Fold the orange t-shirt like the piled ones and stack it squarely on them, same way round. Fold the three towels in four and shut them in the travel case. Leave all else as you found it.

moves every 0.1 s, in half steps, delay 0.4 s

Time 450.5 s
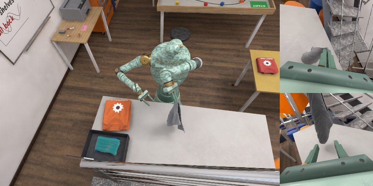C558 R497874454569526432430500429050e414863547 L542796414532567433429470436003e585776486

hold
hold
hold
hold
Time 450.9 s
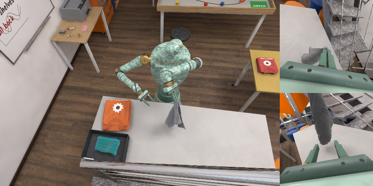C558 R497874454569526432430500429050e414863547 L542796414532567433429470436003e585776486

hold
hold
hold
hold
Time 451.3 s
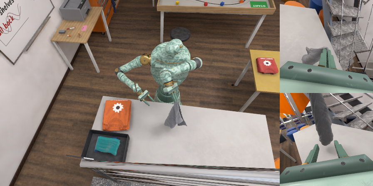C558 R497874454569526432430500429050e414863547 L542796414532567433429470436003e585776486

hold
hold
hold
hold
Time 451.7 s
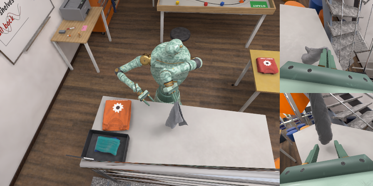C558 R497874454569526432430500429050e414863547 L542796414532567433429470436003e585776486

hold
hold
hold
hold
